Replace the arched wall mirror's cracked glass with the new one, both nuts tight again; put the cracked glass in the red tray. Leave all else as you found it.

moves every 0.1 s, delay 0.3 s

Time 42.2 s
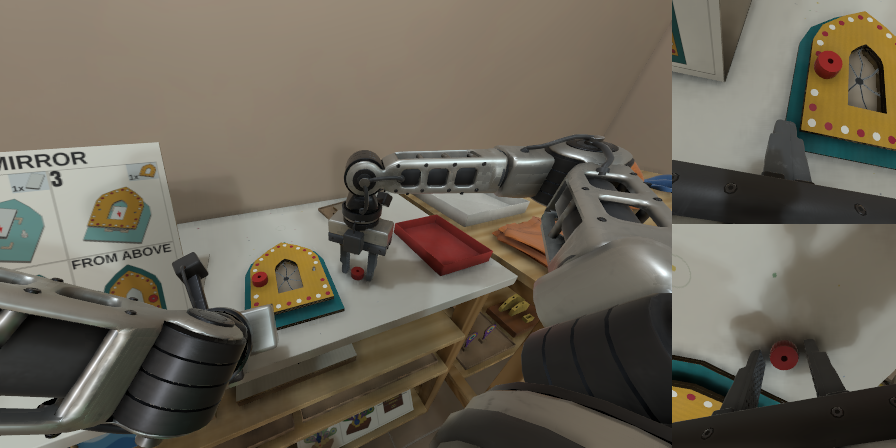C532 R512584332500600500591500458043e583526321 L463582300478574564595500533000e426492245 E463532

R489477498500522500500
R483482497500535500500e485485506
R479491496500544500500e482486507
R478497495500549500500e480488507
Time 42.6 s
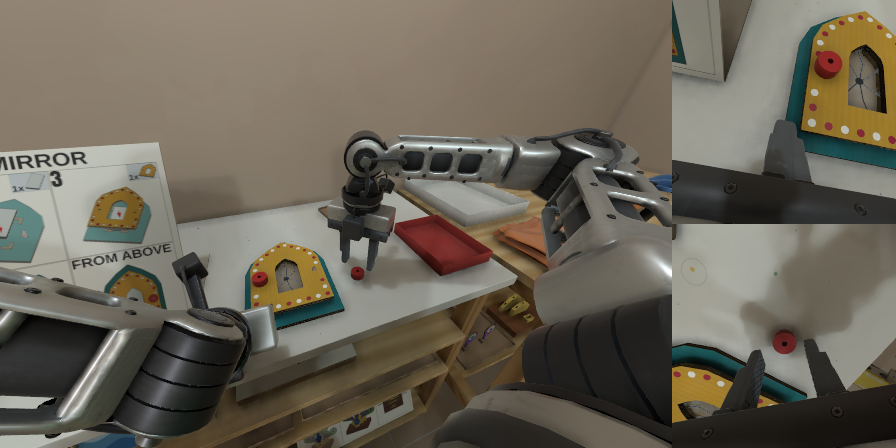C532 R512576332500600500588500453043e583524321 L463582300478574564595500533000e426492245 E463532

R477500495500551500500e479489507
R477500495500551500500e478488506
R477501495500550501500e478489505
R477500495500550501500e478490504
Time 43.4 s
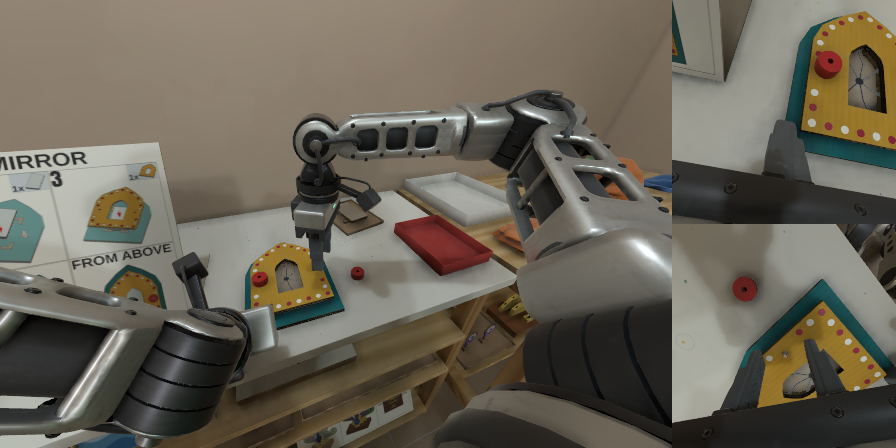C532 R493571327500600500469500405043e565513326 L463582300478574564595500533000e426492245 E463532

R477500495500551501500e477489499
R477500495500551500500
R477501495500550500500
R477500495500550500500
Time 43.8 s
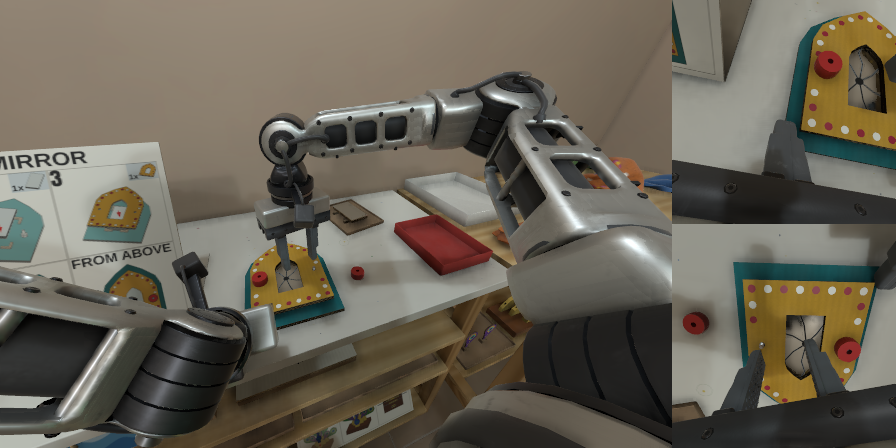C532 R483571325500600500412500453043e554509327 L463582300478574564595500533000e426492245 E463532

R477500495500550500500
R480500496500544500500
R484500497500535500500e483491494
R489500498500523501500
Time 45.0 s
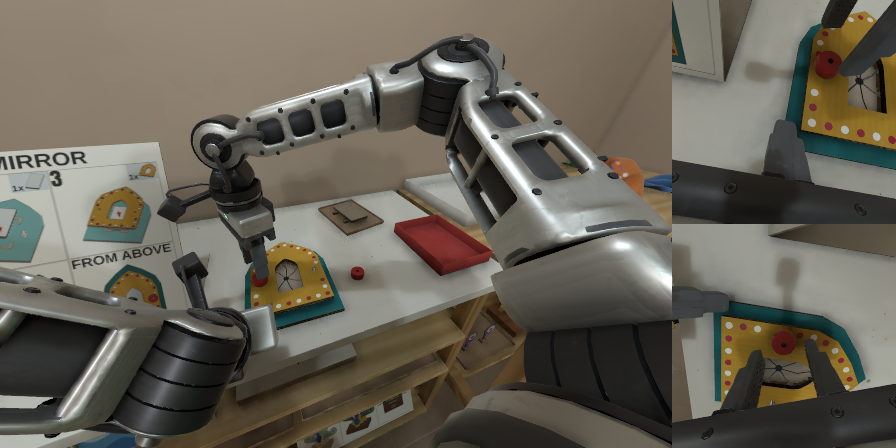C532 R465571321500600500434500575043e535501324 L463582300478574564595500533000e426492245 E463532

R500514500500509500500
R501512500
R500507500
hold
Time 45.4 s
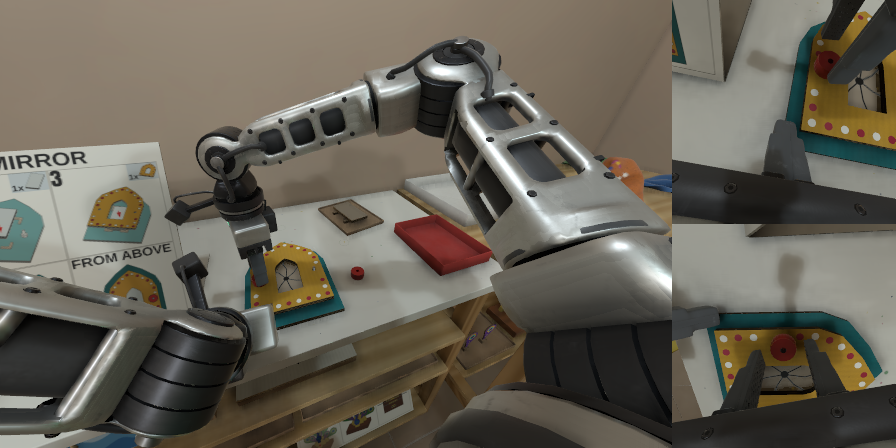C532 R465575321500600500451500587043e535501324 L463582300478574564595500533000e426492245 E463532

hold
R500500500500500500460
R500500500500500500460
R500500500500500500472
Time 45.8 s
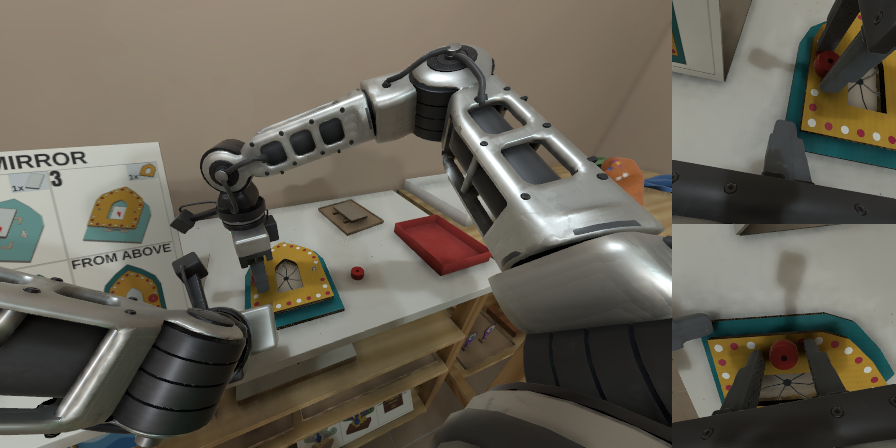C532 R465578321500600500453500588043e534503324 L463582300478574564595500533000e426492245 E463532

hold
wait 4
R500500500500475500500
R500500500500450500500
R500500500499442500500
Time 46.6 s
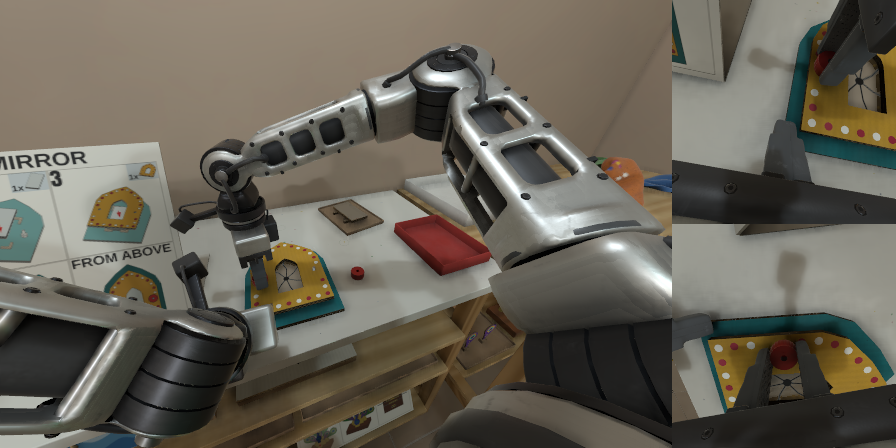C532 R465578321500600500453500588026e534503324 L463582300478574564595500533000e426492245 E463532

R500500500500441500500e502508504
R500500500500441500500
R500500500500441500500
R500500500500441500500
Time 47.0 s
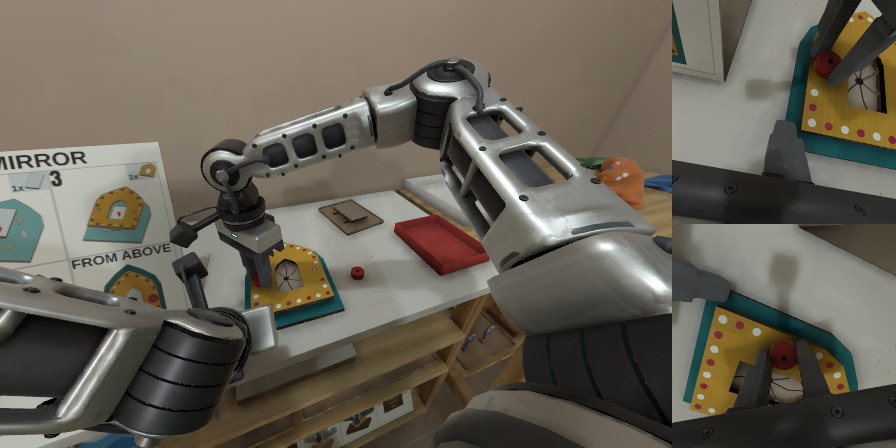C532 R465578321500600500412500547026e535506326 L463582300478574564595500533000e426492245 E463532

R500500500500442500500
R500500500500442500500e501506502
R500500500500441500500
R500500500500441500500
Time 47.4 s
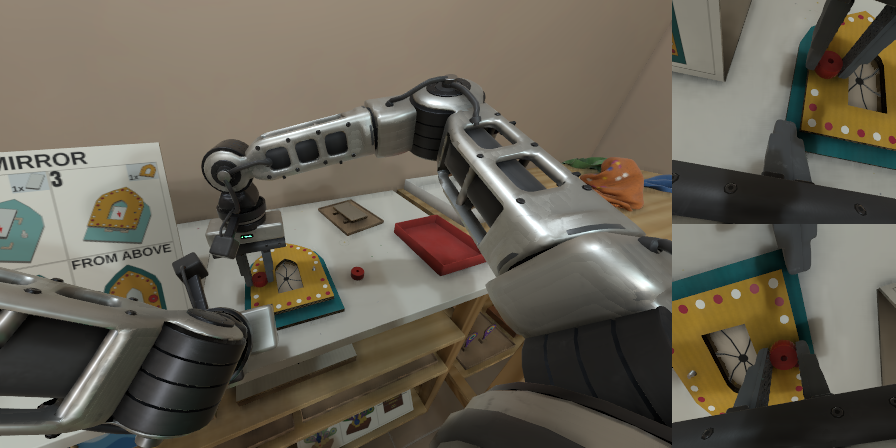C532 R465578321500600500408500460026e536510328 L463582300478574564595500533000e426492245 E463532

R500500500500441500500
R500500500500441500500e501506502
R500500500500441500500
R500500501500442500500
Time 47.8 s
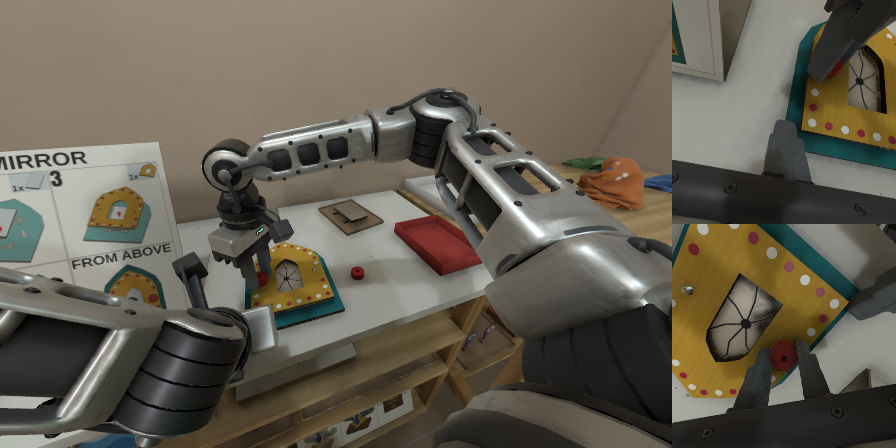C532 R465578321500600500473500404026e536514329 L463582300478574564595500533000e426492245 E463532

R500500501500442500500
R500500501500441500500e500504501
R500500501500441500500
R500500501500441500500
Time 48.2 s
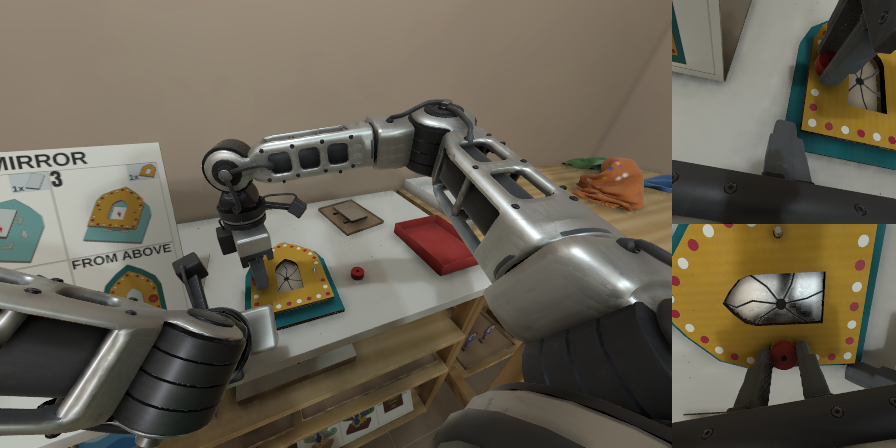C532 R465578321500600500558500419026e537517330 L463582300478574564595500533000e426492245 E463532

R500500501500442500500
R500500501500442500500e501504501
R499500500500441500500
R499500500500441500500
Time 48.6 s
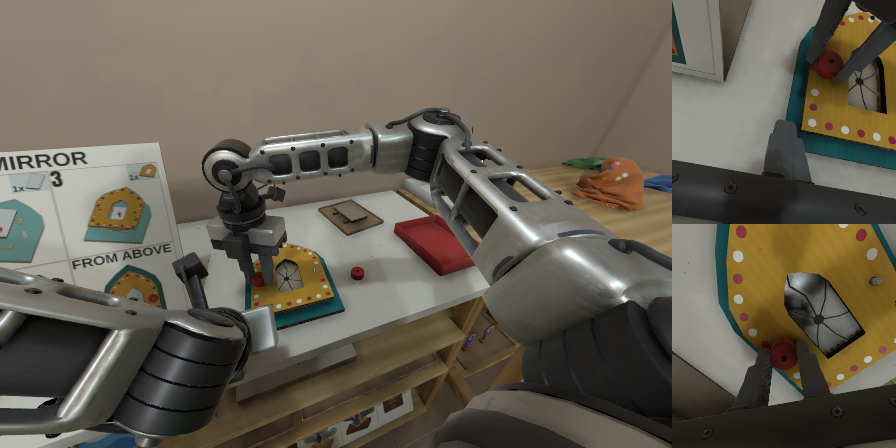C532 R465578321500600500600500495026e537520331 L463582300478574564595500533000e426492245 E463532

R500500500500443500500e499502500
R500500500500455500500
R500500500500469500512
R500500500500484500500
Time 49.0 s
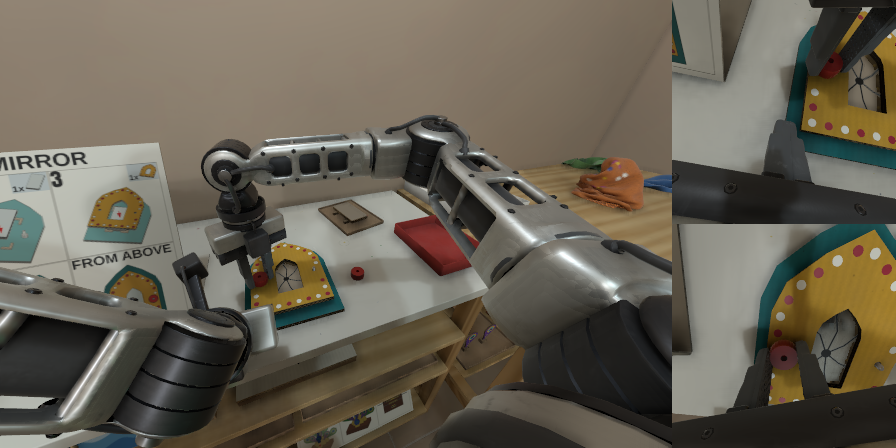C532 R465578321500600500567500574026e536522331 L463582300478574564595500533000e426492245 E463532

R500500500500495500500
hold
R500500500500504500500
R500500501500525500500
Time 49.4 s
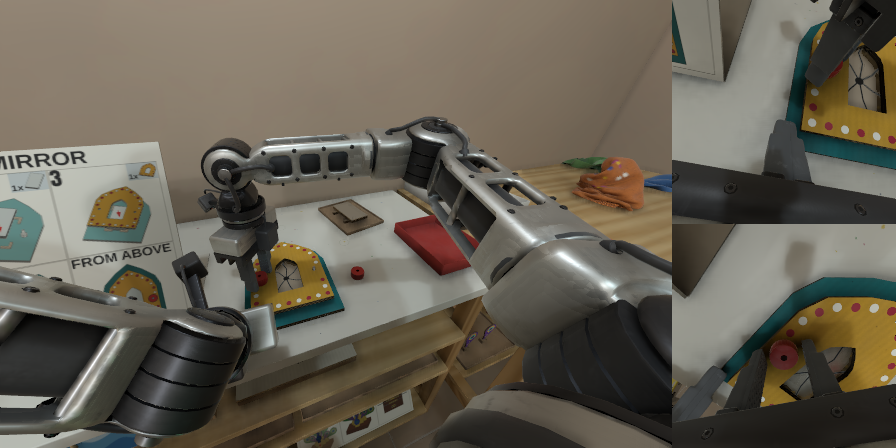C532 R465578321500600500523500597038e537522331 L463582300478574564595500533000e426492245 E463532

R500500501500547500500
R499500500500557500500e500494499
R499501500500558500500
R500501500500559500500
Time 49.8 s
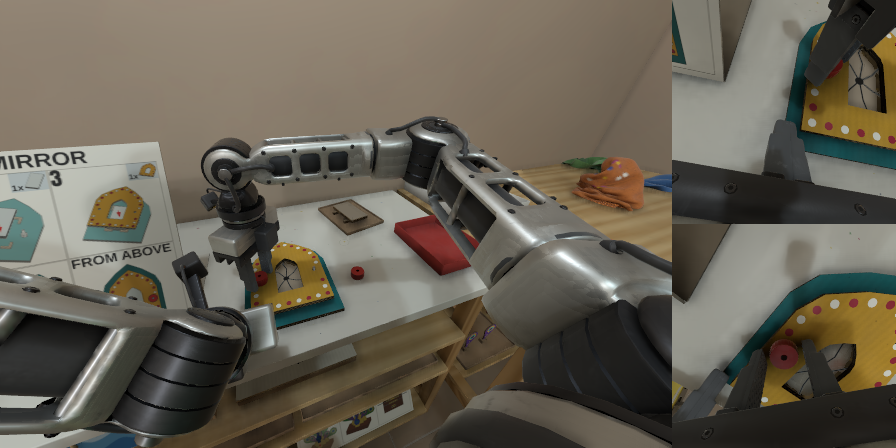C532 R465578321500600500538500593038e537522331 L463582300478574564595500533000e426492245 E463532

R500500500500559500500
R500500500500558500500e501491498
R500500500500558501500
R500500500500559500500
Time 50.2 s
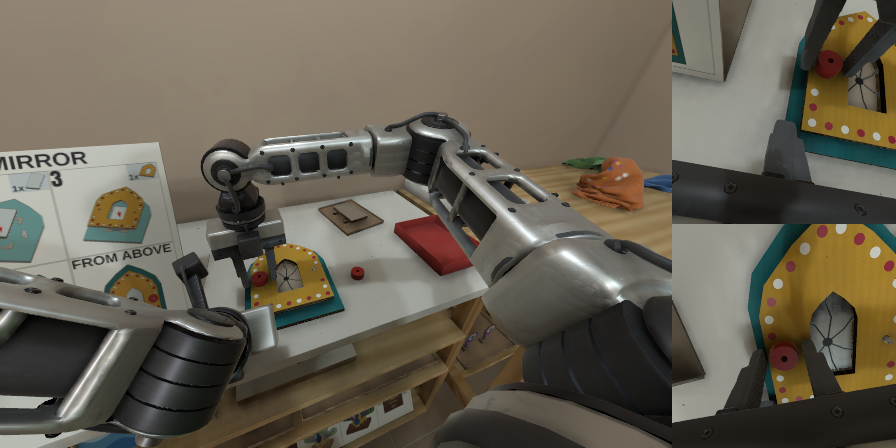C532 R465578321500600500595499530038e536520331 L463582300478574564595500533000e426492245 E463532

R500500500500559500500
R500500500500559500500
R500500500500559500500e501492498
R500500501500559500500
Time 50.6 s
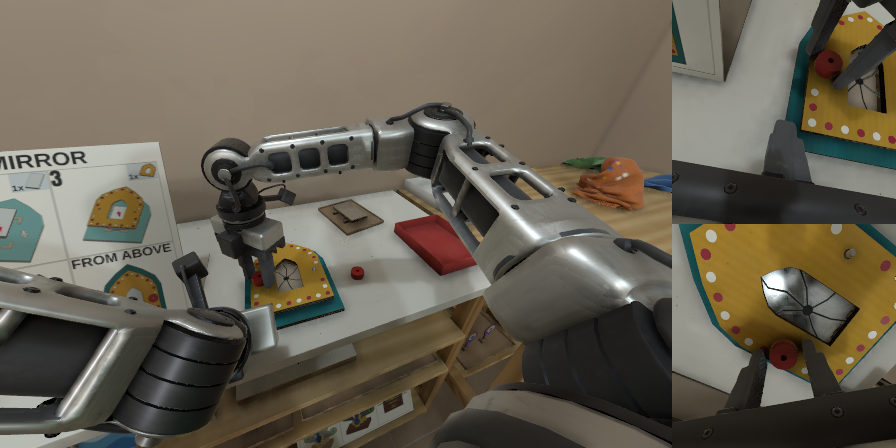C532 R465578321500600500583500444038e536517330 L463582300478574564595500533000e426492245 E463532

R500500501500558500500
R500500500500558500500
R500501500500559500500e499491497
R500500500500559500500
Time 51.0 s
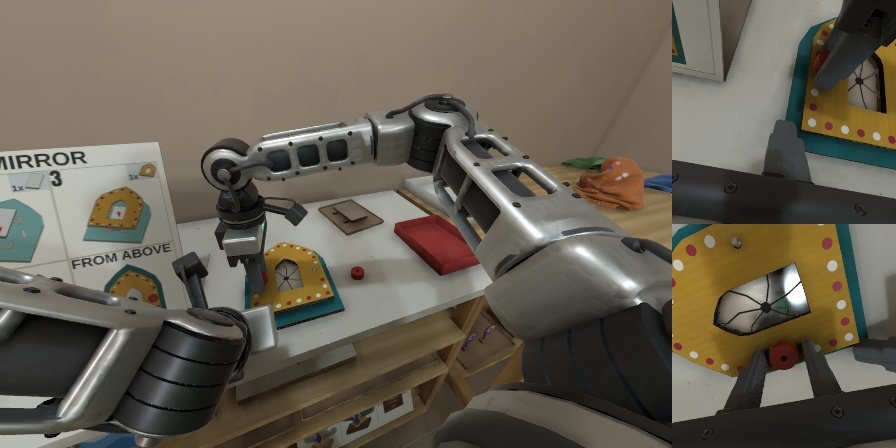C532 R465578321500600500508500400038e536515329 L463582300478574564595500533000e426492245 E463532

R500500500500558500500
R500500500500558500500
R500500500500559500500e498489496
R500500500500559500500
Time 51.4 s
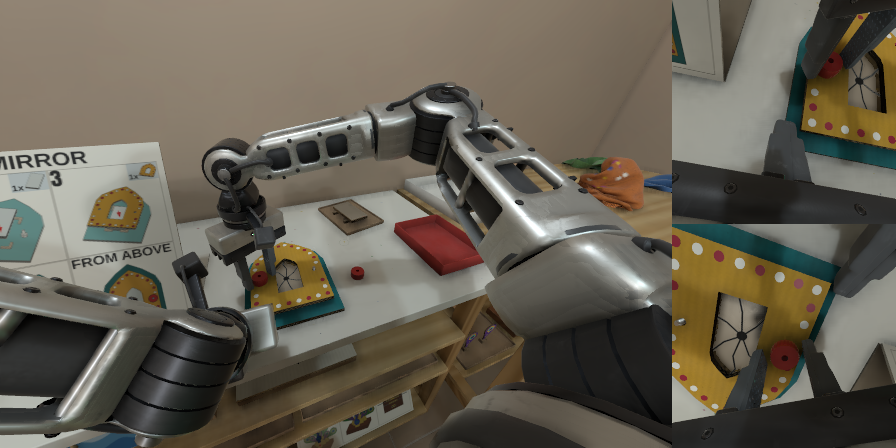C532 R465578321500600500428500431038e536511328 L463582300478574564595500533000e426492245 E463532

R500500500500556500500
R499501500500546500500
R500500500500534500462
R500500501500518500500
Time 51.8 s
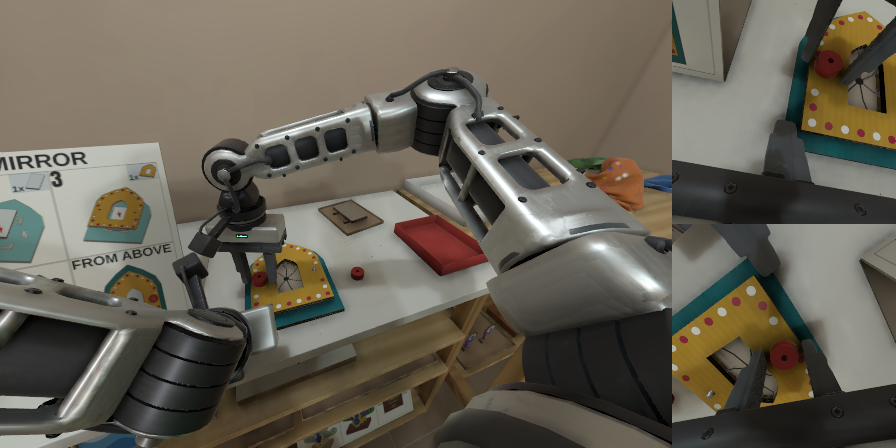C532 R465578321500600500401500513038e536508327 L463582300478574564595500533000e426492245 E463532

R500500501500506500500
hold
R500500500500496500500
R500500500500475500500
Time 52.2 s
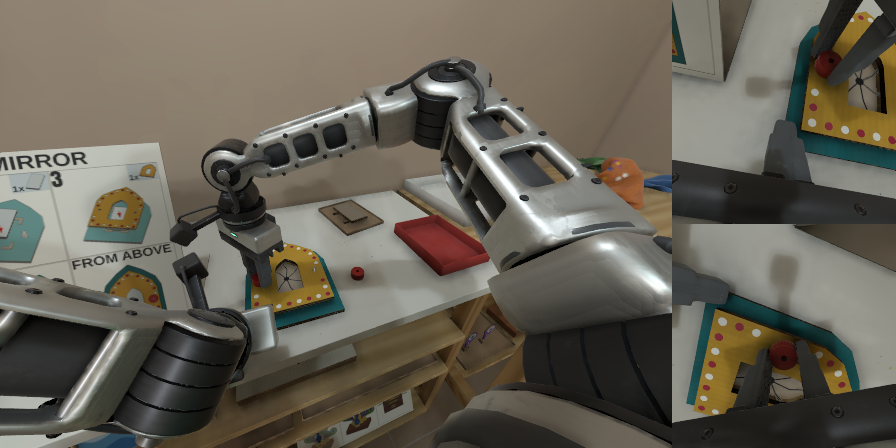C532 R465578321500600500420500561026e535505326 L463582300478574564595500533000e426492245 E463532

R500500500500452500500e501506502
R500500500500443500500
R500500500500442500500
R500500500500441500500
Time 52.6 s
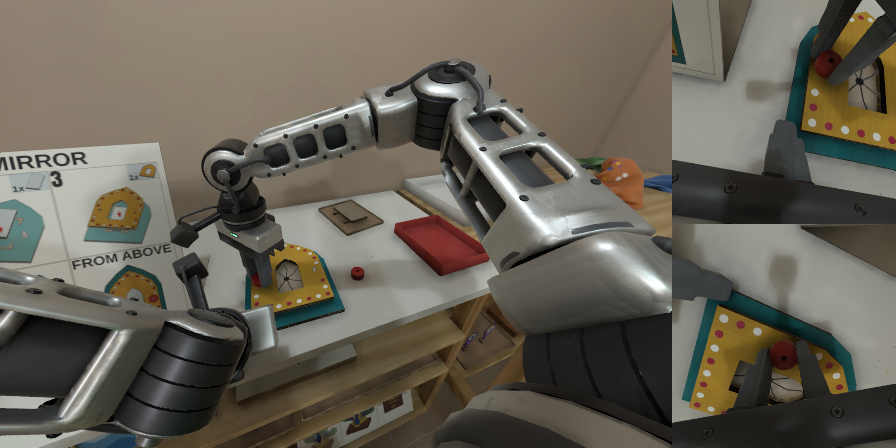C532 R465578321500600500412500548026e535506326 L463582300478574564595500533000e426492245 E463532

R500500500500441500500
R499500500500442500500e499505502
R499500500500441500500
R500500500500441500500
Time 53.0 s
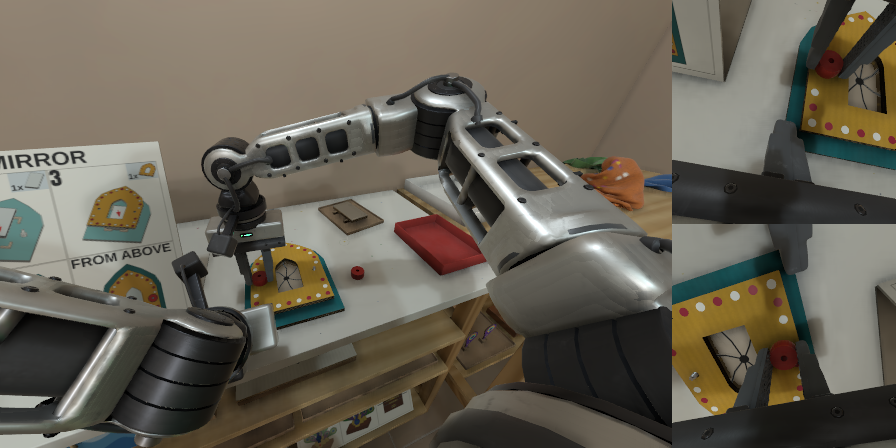C532 R465578321500600500407500463026e536510328 L463582300478574564595500533000e426492245 E463532

R500500500500441500500
R500500500500441500500
R500500500500442500500e500504501
R500500500500442500500
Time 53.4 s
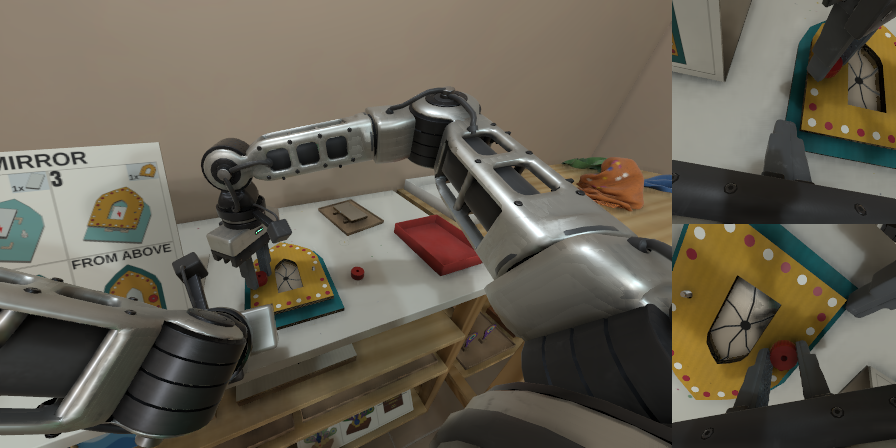C532 R465578321500600500471500404026e536514329 L463582300478574564595500533000e426492245 E463532

R500500500500441500500
R500500500500441500500
R500500500500441500500
R500500500500441500500e501504501
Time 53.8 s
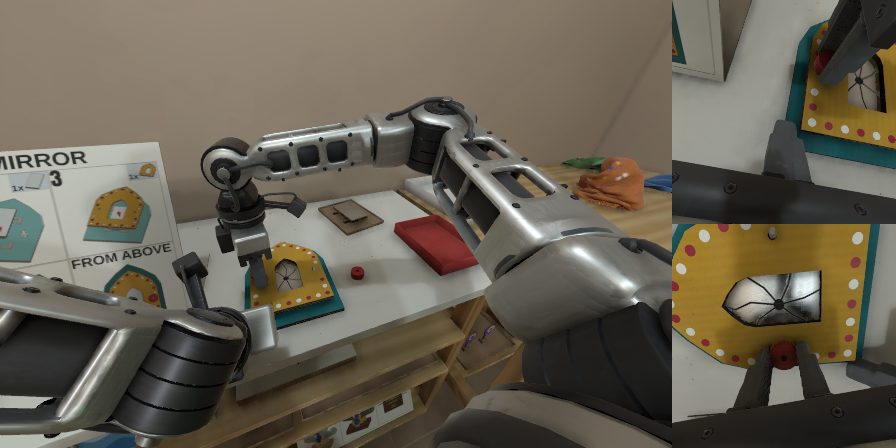C532 R465578321500600500556500417026e536516330 L463582300478574564595500533000e426492245 E463532

R500500500500441500500
R500500500500441500500
R500500500500442500500
R500500500500442500500e501503501
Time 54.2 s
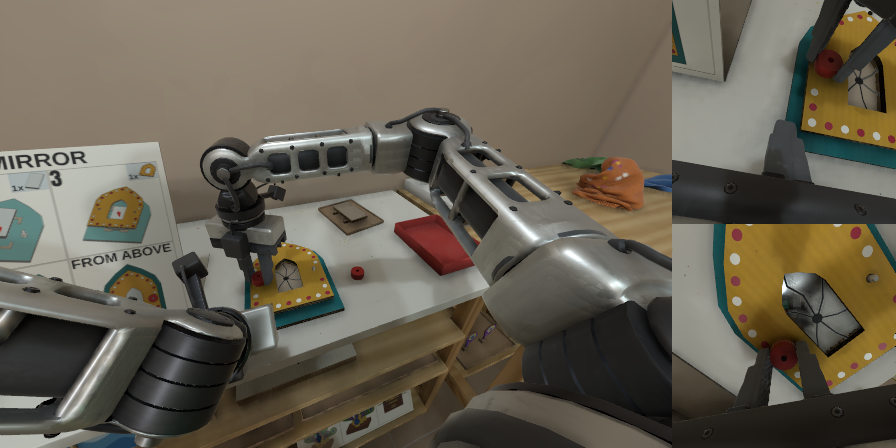C532 R465578321500600500600500492026e536519331 L463582300478574564595500533000e426492245 E463532

R500500500500443500500
R500500500500453500500
R500500500499466500512
R500500500500482500500
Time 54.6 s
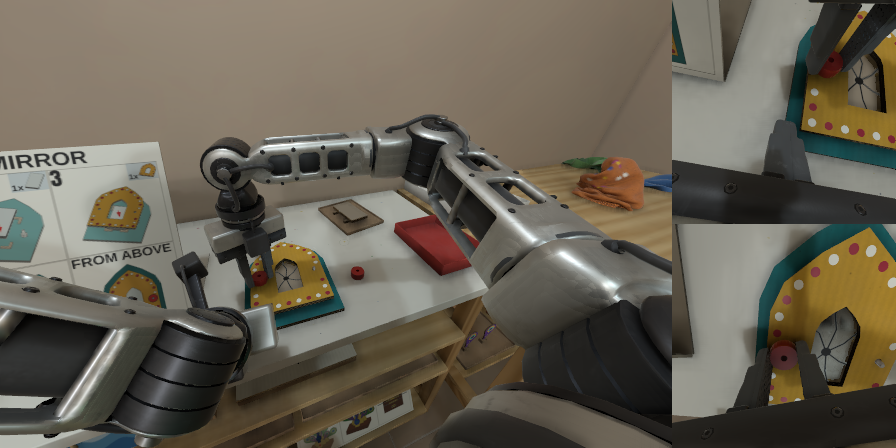C532 R465578321500600500569499572026e536521331 L463582300478574564595500533000e426492245 E463532

hold
hold
hold
R500500501499500500500
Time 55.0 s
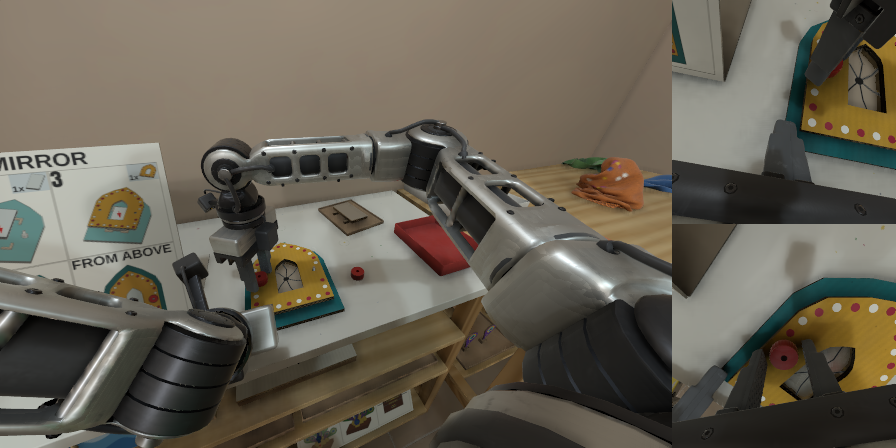C532 R465578321500600500523500597038e536523331 L463582300478574564595500533000e426492245 E463532

hold
R500500500500500500500
hold
R500501500500504500500
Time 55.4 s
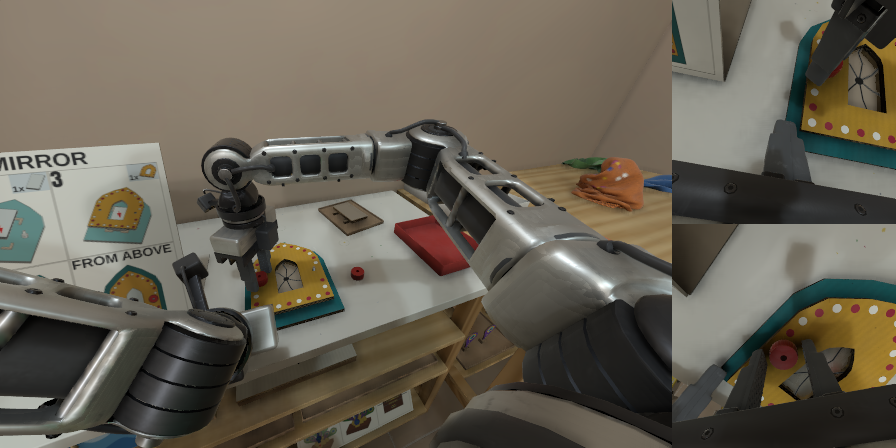C532 R465578321500600500523500597038e537523331 L463582300478574564595500533000e426492245 E463532

R500501500500525500500e500495499
R500500500500547500500
R500500500500556500500
R500501500500558500500
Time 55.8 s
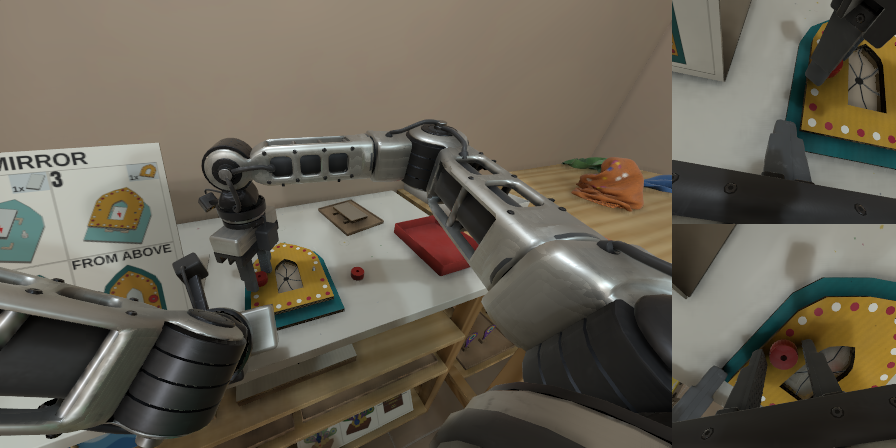C532 R465578321500600500530500595038e537523331 L463582300478574564595500533000e426492245 E463532

R500500500500559500500e500495499
R500500500500559500500
R499500501500559500500e499492498
R499501501500559500500
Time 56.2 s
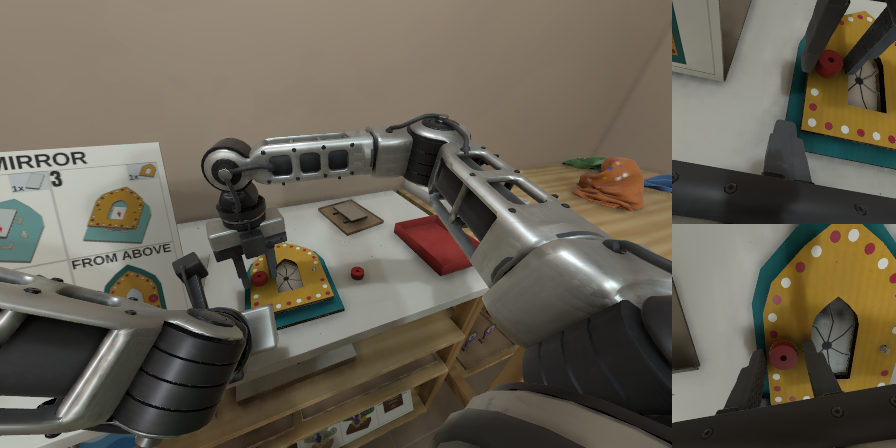C532 R465578321500600500591500541038e537521331 L463582300478574564595500533000e426492245 E463532

R500500500500559500500
R501500500500558501500
R500500500500558501500e501492498
R500500501500559500500
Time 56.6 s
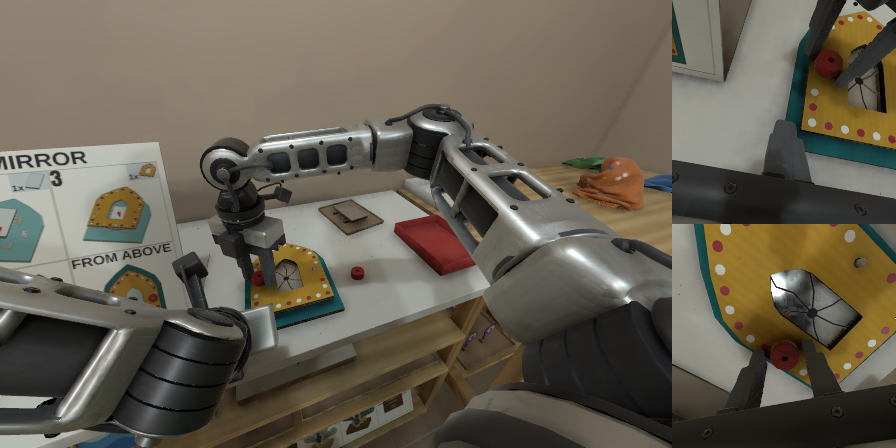C532 R465578321501600500589500454038e536518330 L463582300478574564595500533000e426492245 E463532

R499500500500559500500
R500500500500559500500
R500500500500558500500
R500501500500558500500e499491497
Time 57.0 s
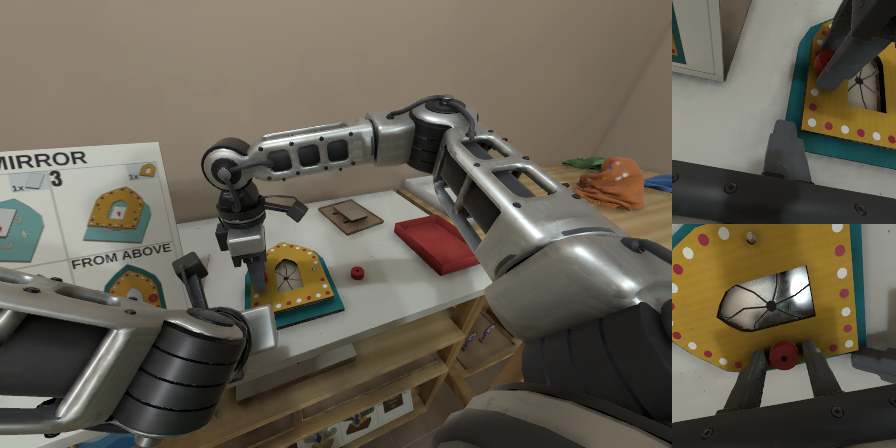C532 R465578321500600500520500402038e536515330 L463582300478574564595500533000e426492245 E463532

R500501500500559500500
R500500500500559500500
R500500500500559500500
R500500500500558500500e498490496
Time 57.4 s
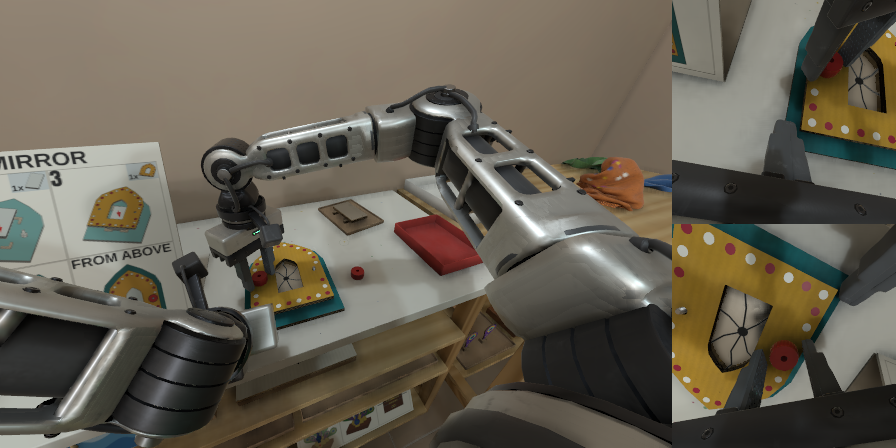C532 R465578321500600500436500423038e536512329 L463582300478574564595500533000e426492245 E463532

R500500501500558500500
R500500501500556500500
R499500500500542500500
R499501500500525500462
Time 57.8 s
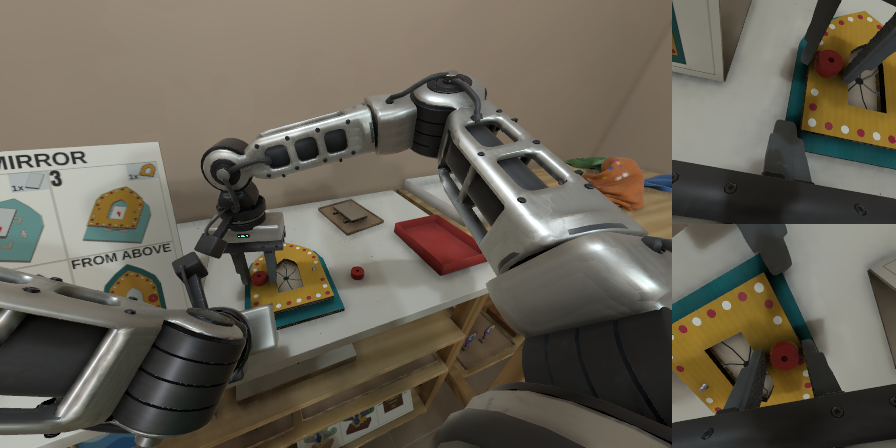C532 R465578321500600500400500501038e536509327 L463582300478574564595500533000e426492245 E463532

R500500500500511500500
R500500500500503500500
hold
hold
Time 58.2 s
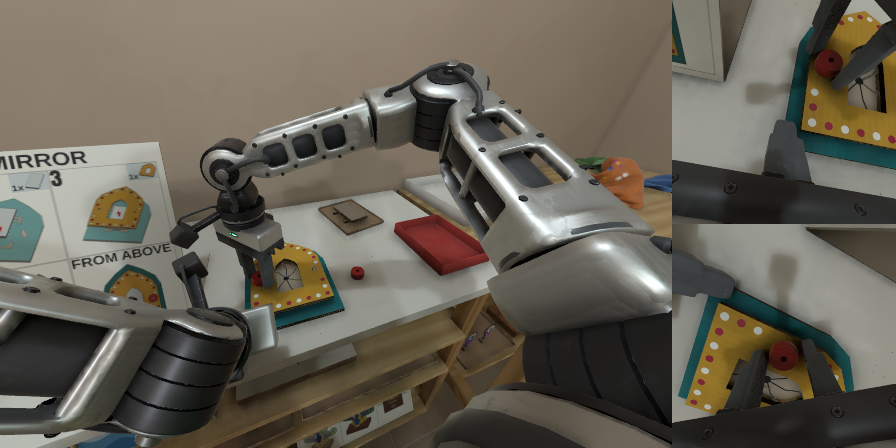C532 R465578321500600500415500553038e535506326 L463582300478574564595500533000e426492245 E463532

hold
hold
hold
R500500501500496500500
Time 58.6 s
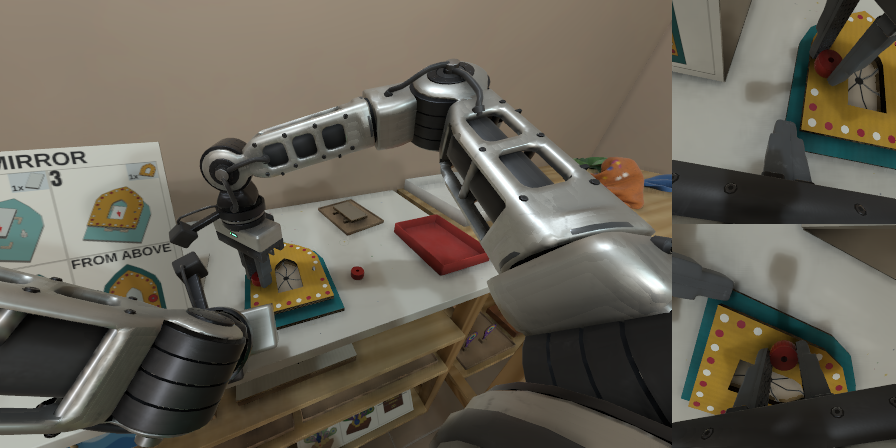C532 R465578321500600500416500554027e535506326 L463582300478574564595500533000e426492245 E463532

R500500501500475500500
R500500501500453500500e502506503
R500500501500444500500
R500500501500442500500
R500500501500441500500
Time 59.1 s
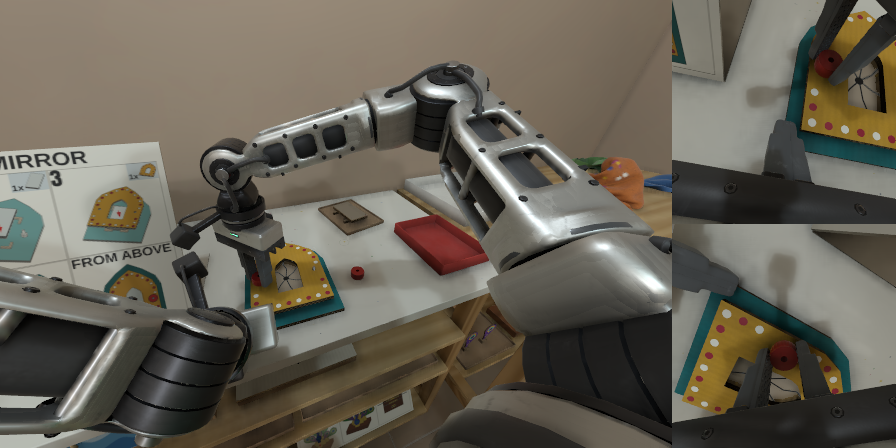C532 R465578321500600500408500539027e535507327 L463582300478574564595500533000e426492245 E463532

R500500501500441500500e501506502
R500500501500441500500
R500500500500441500500
R500500500500442500500
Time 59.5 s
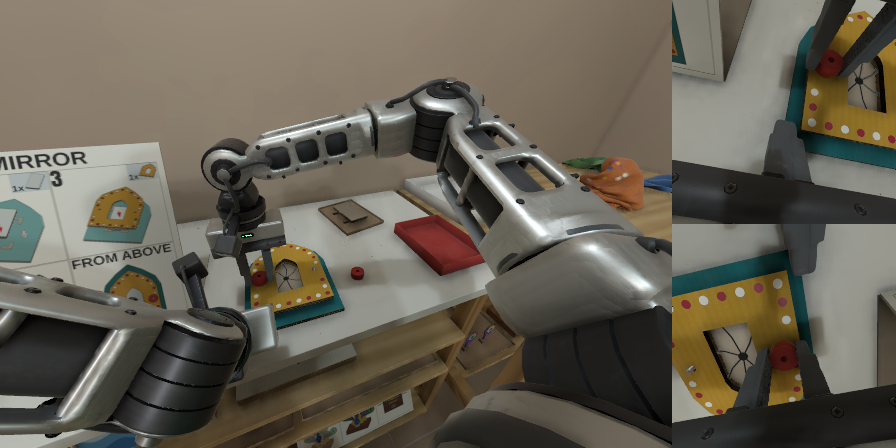C532 R465578321500600500411500455027e536511328 L463582300478574564595500533000e426492245 E463532

R500500500500442500500
R500500500500441500500e500506502
R500500500500441500500
R500500500500441500500
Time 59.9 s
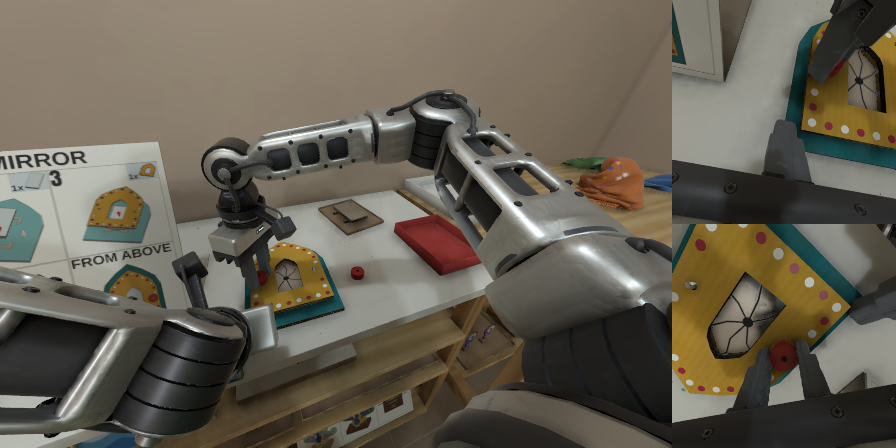C532 R465578321500600500479500402027e536514329 L463582300478574564595500533000e426492245 E463532

R500500500500441500500e500504501
R500500500500441500500
R500500500500441500500
R500500500500442500500
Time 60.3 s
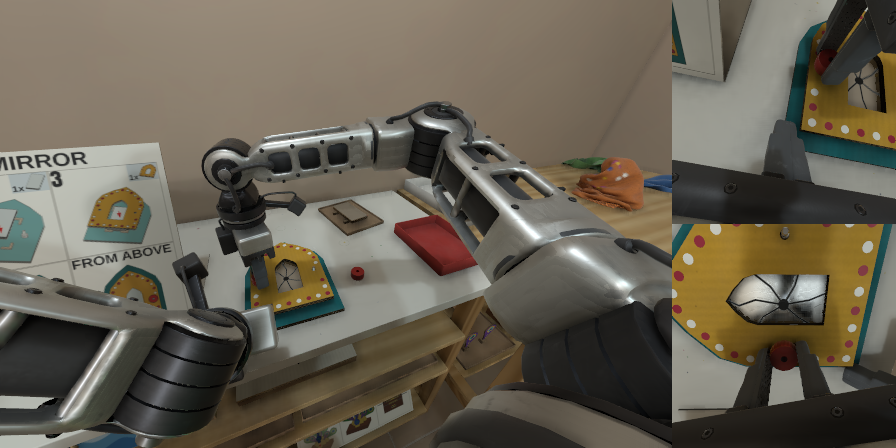C532 R465578321500600500563500422027e537518330 L463582300478574564595500533000e426492245 E463532

R500500500500442500500e501504501
R500500500500441500500
R500500500500441500500
R500500500500441500500
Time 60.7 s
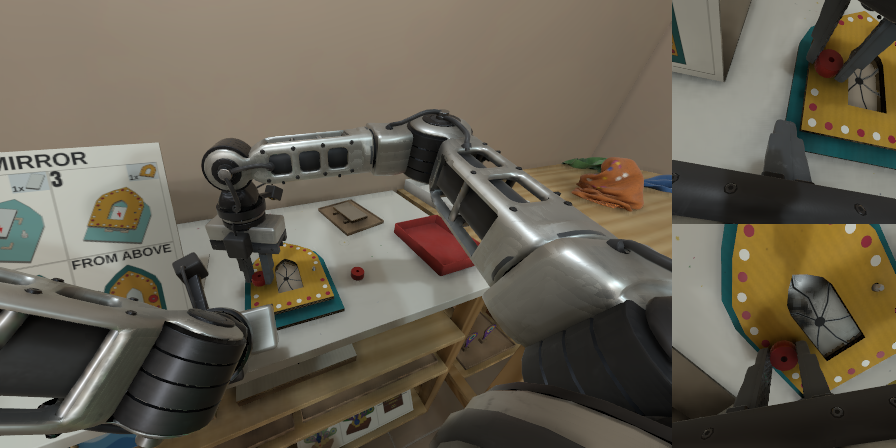C532 R465578321500600500600500500027e537520331 L463582300478574564595500533000e426492245 E463532

R500500500500443500500e500501500
R500500500500453500500
R500500500500467500511
R500500500500482500500
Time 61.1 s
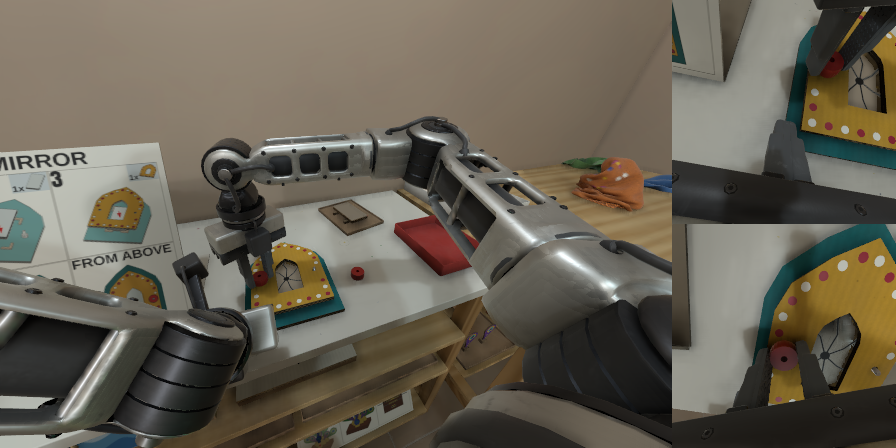C532 R465578321500600500562500578027e537523331 L463582300478574564595500533000e426492245 E463532

hold
hold
R500500500500504500500
R500500500500525500500
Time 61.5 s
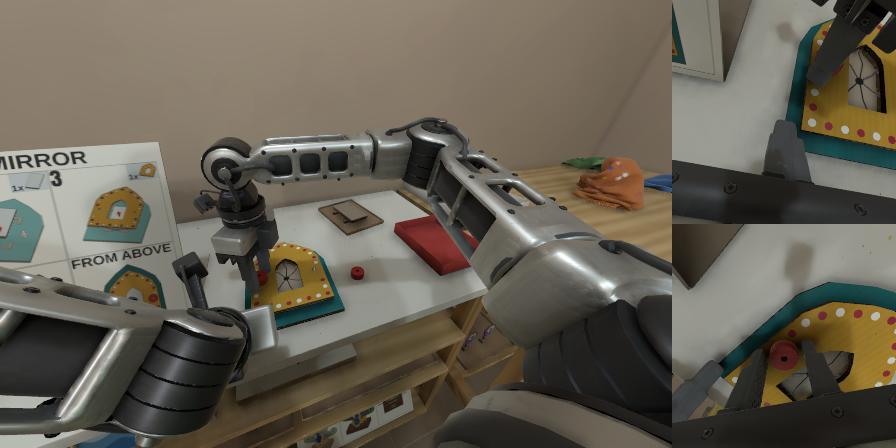C532 R465578321500600500514500599038e537523331 L463582300478574564595500533000e426492245 E463532

R500500500500547500500
R500500501500557500500
R500500501500559500500e501494499
R499501500500559500500
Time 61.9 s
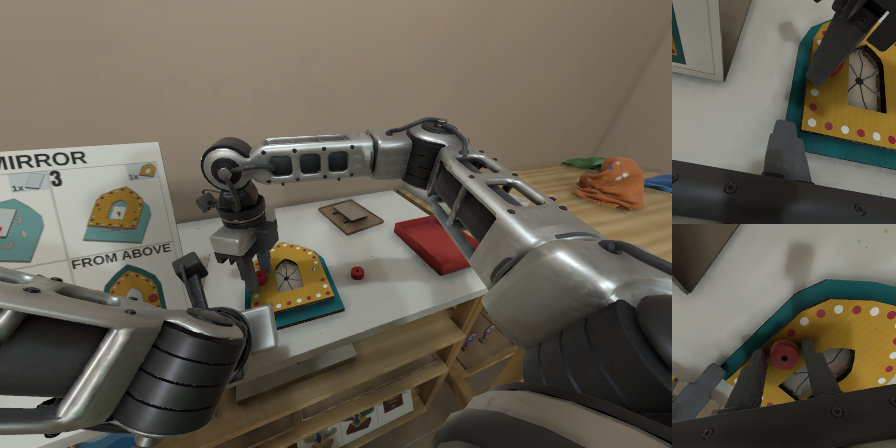C532 R465578321500600500530500596038e537523331 L463582300478574564595500533000e426492245 E463532

R499501499500558500500
R500500500500558500500e502494499
R500500500500559501500
R500500500500559500500
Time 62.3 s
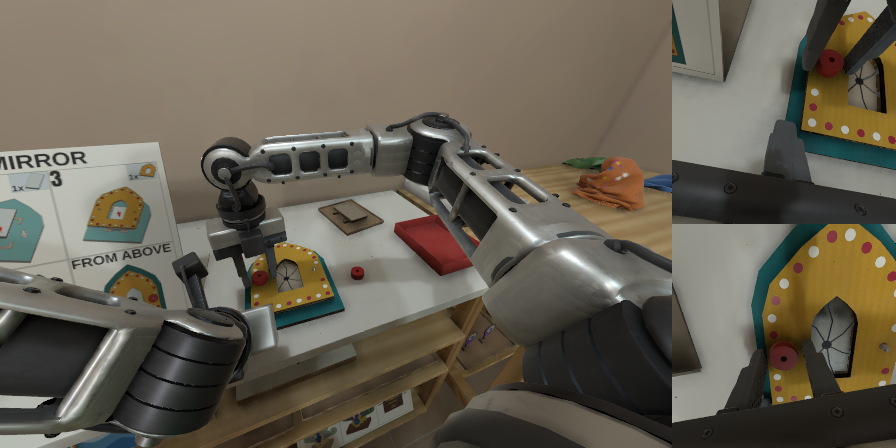C532 R465578321500600500592499538038e536521331 L463582300478574564595500533000e426492245 E463532

R500500500500559500500e500492498
R500500501500559500500
R500500500500558500500
R500500500500558500500
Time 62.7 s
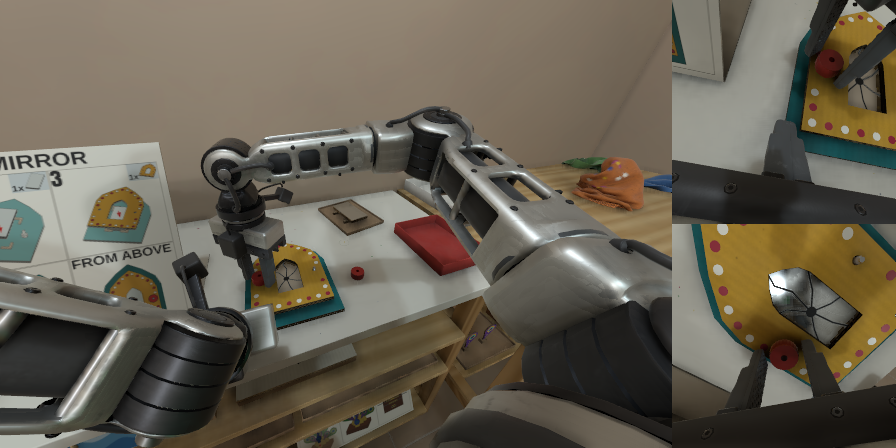C532 R465578321500600500588500452038e536519330 L463582300478574564595500533000e426492245 E463532

R500500500500559500500e500492498
R500500500500559500500
R500500500500559500500
R500501500500558500500
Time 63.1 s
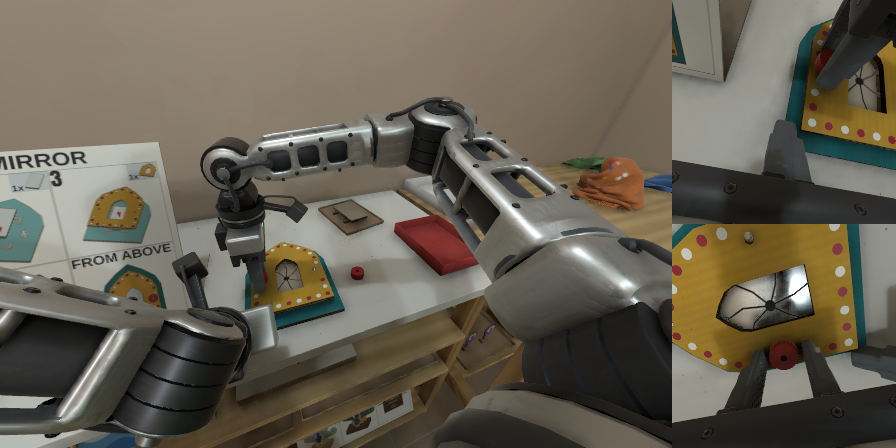C532 R465578321500600500518500402038e536516330 L463582300478574564595500533000e426492245 E463532

R499500500500558500500e499490496
R500500500500559500500
R500500501500559500500
R500500501500559500500
